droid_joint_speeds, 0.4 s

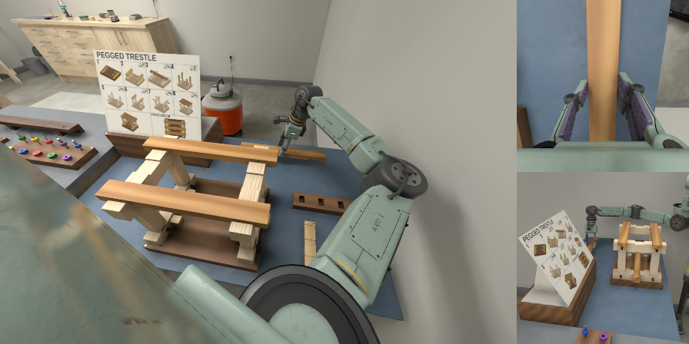R joints 20 89 -82 78 -81 89 -53, 773 251 71, -9 23 -97, 93 37 0, 45. Torso joints 608. Base. Head 31 49. Camera 223 41 575, 56 34 -75, 52 -85 0

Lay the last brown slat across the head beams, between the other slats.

[0.01, 0.36, 0.29, 0.10, 0.31, 0.30, 0.24, 0.72, 0.000, 0.000, 0.000, 0.000, 0.00, 0.00]
